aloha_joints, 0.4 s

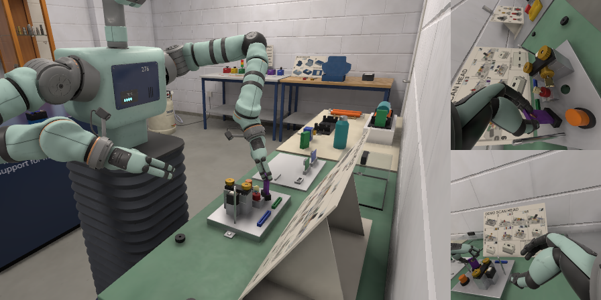R joints -6 75 -2 134 75 -35 83, 389 -234 211, 14 81 -57, 98 -17 0, 35, tips 13 15 104, 20 63 105, 6 63 105. L joints 100 42 -117 105 -154 37 -125, 502 65 94, 24 18 -95, -58 81 1, 19, tips 12 -21 105, 17 -47 103, 3 -58 106. Torso joints 315. Base. Camera 803 -643 469, -49 80 -36, 85 52 -2
[1.753, 0.741, -2.045, 1.833, -2.694, 0.641, -2.184, 0.23, 0.012, -0.021, 0.105, 0.017, -0.047, 0.103, 0.003, -0.058, 0.106, -0.111, 1.304, -0.027, 2.340, 1.301, -0.606, 1.446, 0.44, 0.013, 0.015, 0.104, 0.020, 0.063, 0.105, 0.006, 0.063, 0.105, 0.315, 0.000, 0.000, 0.000]

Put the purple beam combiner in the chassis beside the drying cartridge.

[1.745, 0.740, -2.044, 1.828, -2.700, 0.639, -2.182, 0.05, 0.011, -0.031, 0.102, 0.017, -0.047, 0.103, 0.004, -0.049, 0.102, -0.111, 1.304, -0.027, 2.340, 1.301, -0.606, 1.446, 0.44, 0.013, 0.015, 0.104, 0.020, 0.064, 0.105, 0.006, 0.063, 0.105, 0.315, 0.000, 0.000, 0.000]
